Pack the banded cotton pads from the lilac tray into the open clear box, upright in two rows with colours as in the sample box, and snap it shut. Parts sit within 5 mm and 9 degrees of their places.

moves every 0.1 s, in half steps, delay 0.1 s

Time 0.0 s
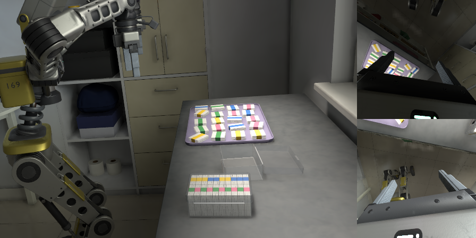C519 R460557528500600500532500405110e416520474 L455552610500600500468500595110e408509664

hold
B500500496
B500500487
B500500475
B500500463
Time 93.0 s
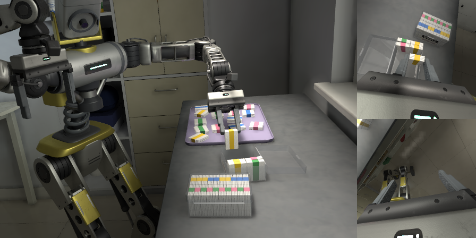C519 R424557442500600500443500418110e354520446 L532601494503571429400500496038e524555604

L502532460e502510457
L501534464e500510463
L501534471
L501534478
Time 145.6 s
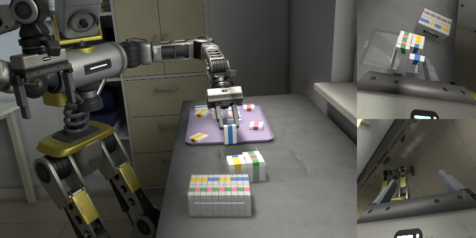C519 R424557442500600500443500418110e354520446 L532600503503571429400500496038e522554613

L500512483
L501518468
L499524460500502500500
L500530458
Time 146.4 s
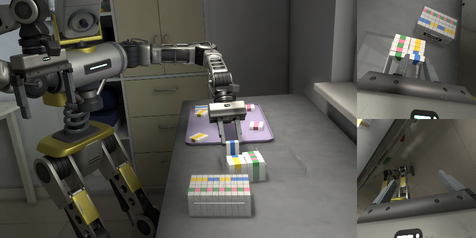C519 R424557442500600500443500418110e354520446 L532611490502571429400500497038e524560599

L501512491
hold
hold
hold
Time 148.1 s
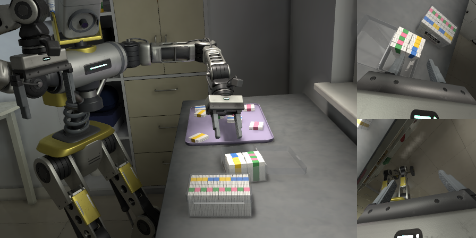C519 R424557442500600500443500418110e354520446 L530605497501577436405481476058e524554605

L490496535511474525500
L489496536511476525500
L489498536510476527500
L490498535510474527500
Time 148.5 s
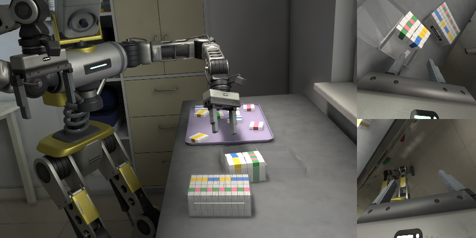C519 R424557442500600500443500418110e354520446 L528604505497582442417466456058e523553609

L492498536511474525500
L490498537511476525500
L489500536510476527500
L490500535510474527500
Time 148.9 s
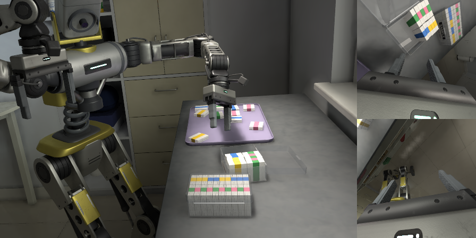C519 R424557442500600500443500418110e354520446 L526604513491585448435455438058e522552614

L490500535511474525500
L492498536511474525500
L492500536511476525500
L490500535510476524500
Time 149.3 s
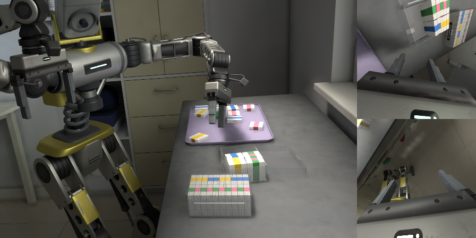C519 R424557442500600500443500418110e354520446 L524604521484586452459450424058e521552619

L490502535510476524500
L490502535511476525500
L489504536510476527500
L489506536510474527500
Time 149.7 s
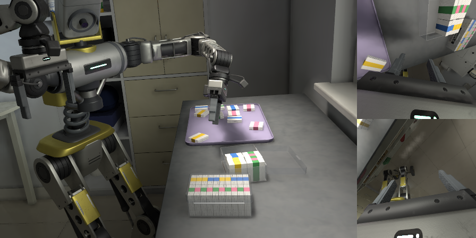C519 R424557442500600500443500418110e354520446 L521604529476586455484451414058e519552624

L490508537511474525500
L492510536511476525500
L490512535510476527500
L492512536511474525500
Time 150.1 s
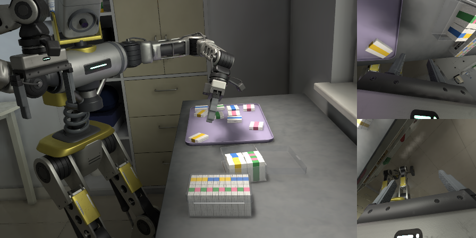C519 R424557442500600500443500418110e354520446 L519606537468584457510457410058e516553630

L490514537511474525500
L489514536510474524500
L490516535509474526500
L490516535510476527500
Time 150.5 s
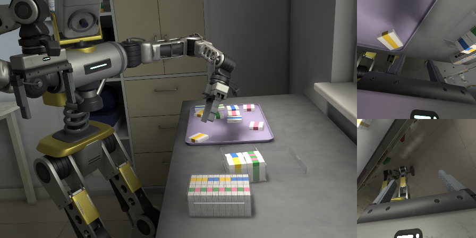C519 R424557442500600500443500418110e354520446 L517609545461581456536469412058e512554636

L492518536511476525500
L490520537511474525500
L490520537510474527500
L491520533510476524500
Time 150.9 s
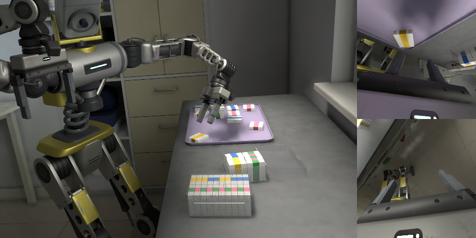C519 R424557442500600500443500418110e354520446 L515613553453575454557486419058e509555642

L491518530509478521500
L493514524507484517500
L498508513503492510500
L499504504
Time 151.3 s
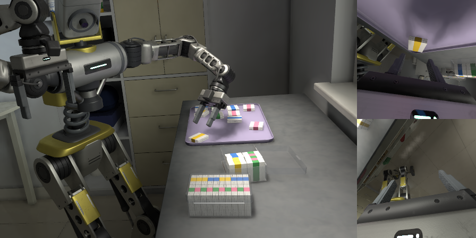C519 R424557443500600500443500418110e354520446 L513616559450571451569499428058e506556645

hold
L500500500500500500500
hold
hold
L498508499
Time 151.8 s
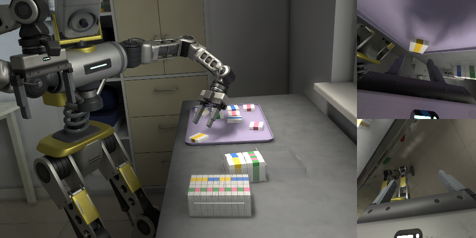C519 R424557442500600500443500418110e354520446 L513617559449571451570500428058e506556645

L498518499
L500530500
L500538500
L500540500502498501500e510500490
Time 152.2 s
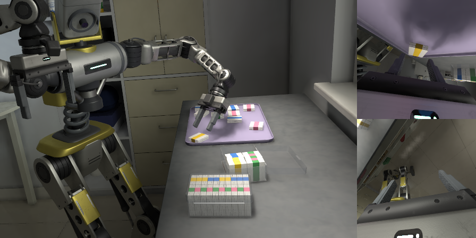C519 R424557442500600500443500418110e354520446 L513623559449571451570500428058e507557644

L500534500502498501495e508504489
L501520498e505506494
L499512502
hold
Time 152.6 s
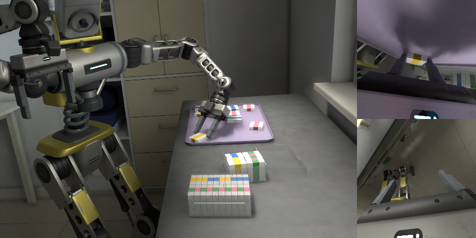C519 R424557442500600500443500418110e354520446 L513628559449571451570501429053e508558642

hold
L500500500500500500484
hold
hold
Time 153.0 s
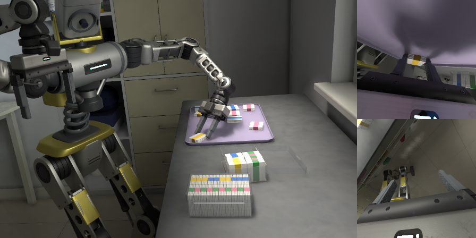C519 R424557442500600500443500418110e354520446 L513628559449571450570501429041e508558642

hold
hold
hold
L500488500
L501472498498502499500
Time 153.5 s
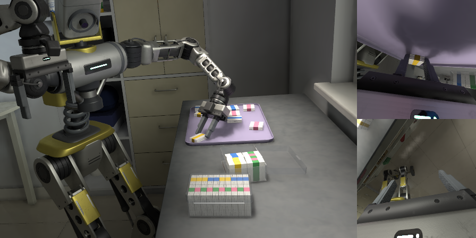C519 R424557442500600500443500418110e354520446 L513628559449571451570501429037e508557642

L502450494498504496500
L504434491497508490500
L504438484494516484500
L507452476491522479500
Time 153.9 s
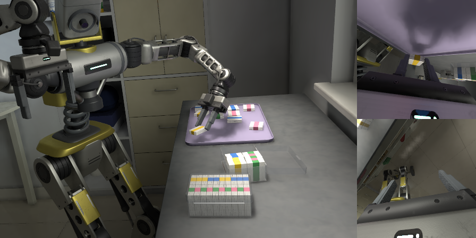C519 R424557442500600500443500418110e354520446 L514616557451572451567495426038e507555644

L510462473490524476500
L509466474490526476500
L509466474490526476500
L510468473489524475500
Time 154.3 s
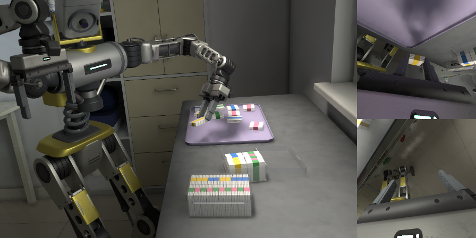C519 R424557442500600500443500418110e354520446 L515609552455577455552481417038e509554641

L510470473489524475500
L510474475490524476500
L510478475490524476500
L509480474489524475500
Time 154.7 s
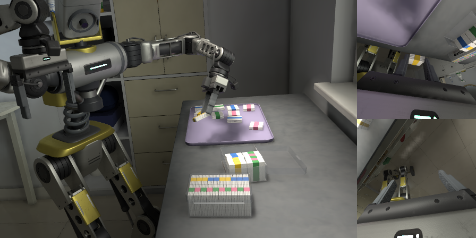C519 R424557442500600500443500418110e354520446 L517602547462581456530466411038e512552638

L510482473489524475500e510490480
L510486473491524474500e511488481
L509490474491526474500e511492481
L509492474490526476500e510498483
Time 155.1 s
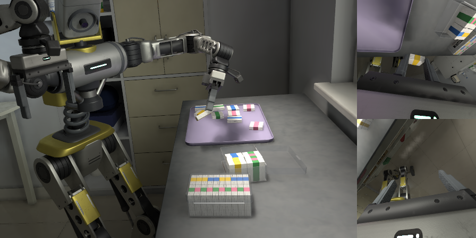C519 R424557442500600500443500418110e354520446 L520598540471585456502455411038e515550632

L509494474489524475500e508498486
L509496474489524475500e507498487
L509496474490524476500e507494487
L510498475490522476500e507500487
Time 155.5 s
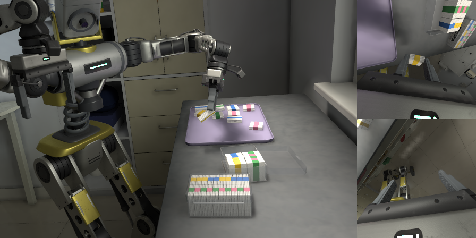C519 R424557443500600500443500418110e354520446 L522597534479586454476450417038e517549629

L510500475490524476500e507504487
L509502474490524476500e507500483
L510500473490524476500
L509502474490524476500
